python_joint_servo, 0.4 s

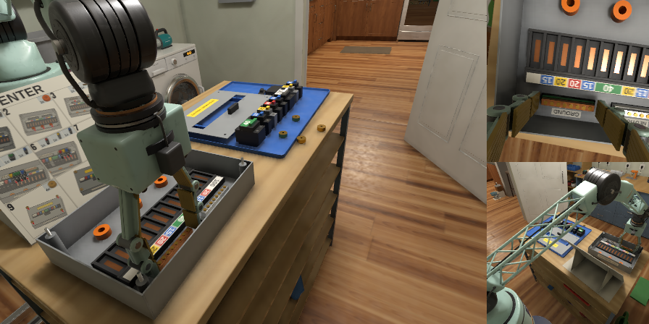R joints 16 62 65 0 53 -19, 994 -271 927, 0 0 -100, -6 100 0, 106. Torso joints 220. Base. Camera 1305 -487 1312, -46 69 -55, 86 51 -9
arm.servo_j([0.274, 1.086, 1.128, -0.002, 0.921, -0.330])
arm.gripper.move(0.106)
torso.move(0.220)
base.move(0.000, 0.000, 0.000)

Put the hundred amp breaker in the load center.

arm.servo_j([0.271, 1.049, 1.129, -0.002, 0.958, -0.328])
